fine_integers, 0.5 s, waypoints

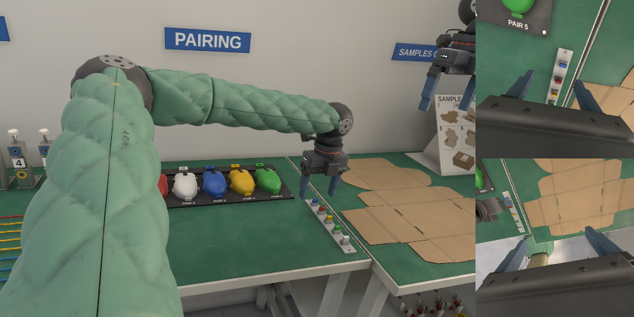R 644 -439 331, 0 0 -100, 0 -100 0, 110. L 724 -210 61, 0 0 -100, -3 -100 0, 77. Base. Camera 123 217 494, 85 -27 -45, -27 -96 8
64390,-43939,33146,-31395,-11,32,11000,72350,-20956,6141,31405,-441,-22,7698,0,0,0

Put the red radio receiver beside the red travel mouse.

64469,-43912,33135,-31407,-12,13,11000,70406,-22169,4822,31466,-606,-79,7698,9,-45,-4
